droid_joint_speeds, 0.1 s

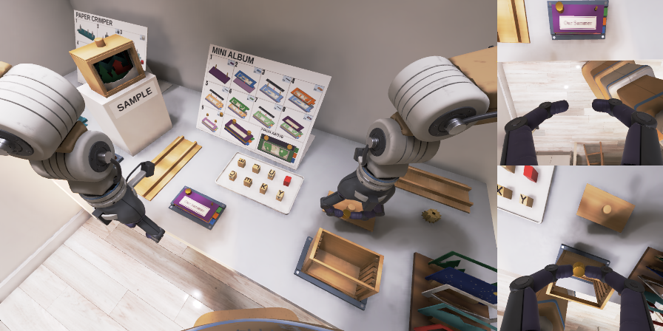R joints 108 32 -117 125 -68 3 -78, 314 -231 141, 1 -1 -100, -21 -98 0, 13, tips 0 -16 130, 0 13 130. L joints 114 26 -121 128 -61 5 -111, 300 204 151, 0 0 -100, -48 -87 0, 32, tips 0 25 130, 0 -24 131. Torso joints 600. Base. Camera 93 -5 604, 63 -3 -77, -5 -100 0

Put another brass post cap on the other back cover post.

[0.03, -0.19, 0.12, 0.11, 0.00, 0.01, -0.08, 1.00, 0.000, 0.000, 0.000, 0.000, 0.000, 0.000, 0.00, 0.00, 0.00, 0.00, 0.00, 0.00, 0.00, 0.75, 0.000, 0.000, 0.000, 0.000, 0.000, 0.000, -0.001, 0.000, 0.000, 0.00]
